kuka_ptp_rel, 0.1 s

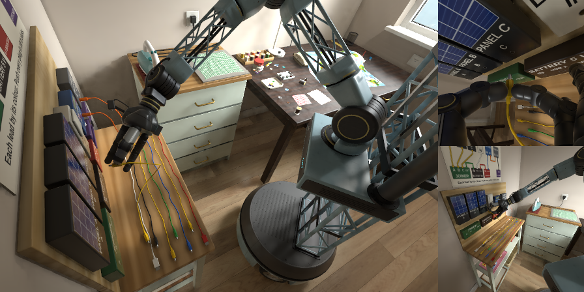R joints 20 51 54 104 -129 -27 -149, 693 454 1006, 3 89 -45, 49 -40 -77, 3, tips 0 -17 159, 30 93 177, 0 10 161, -30 93 177. Torso joints 447. Base. Camera 335 702 1519, 18 -64 -75, -92 -37 10

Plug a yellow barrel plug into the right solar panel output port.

GRIP(0.0)
